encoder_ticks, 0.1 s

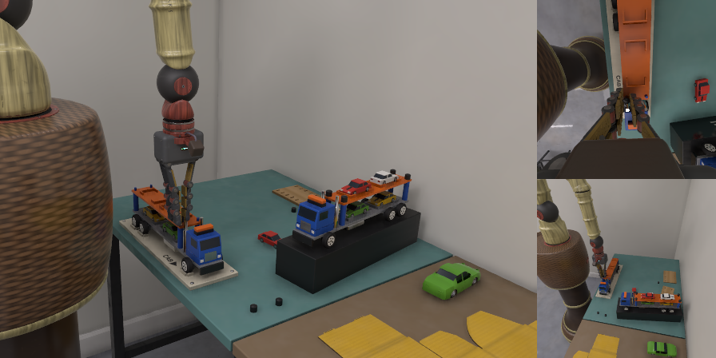R joints 22 3 68 104 4 5 -103, 327 -115 120, 1 0 -100, 97 -22 1, 12. Torso joints 399. Base. Camera -354 -944 573, 72 62 -33, 66 -75 4
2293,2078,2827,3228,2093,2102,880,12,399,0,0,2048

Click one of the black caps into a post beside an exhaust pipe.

2297,2082,2829,3222,2095,2102,875,7,399,0,0,2048
